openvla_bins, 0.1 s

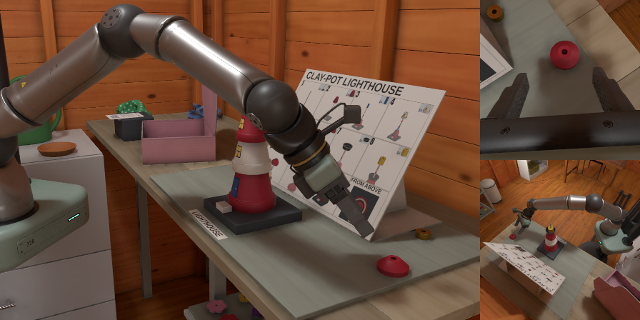R 187 89 728, 62 76 21, -3 29 -96, 72. Base. Camera 392, 1 -96 -29

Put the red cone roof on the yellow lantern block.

132 134 129 128 129 128 167 128 128 128
